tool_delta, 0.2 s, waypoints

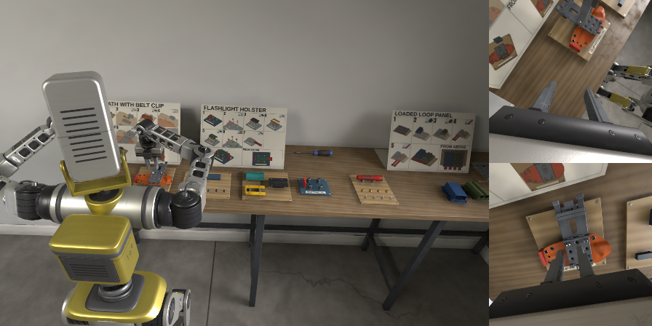R -383 846 1076, -2 100 4, 100 2 -1, 24. L -591 771 1009, 40 91 14, 33 0 -94, 54. Base. Camera 916, 2 60 80, 100 -4 0

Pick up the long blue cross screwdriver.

R485545420532496495515 L500500500500500500500 B500500500
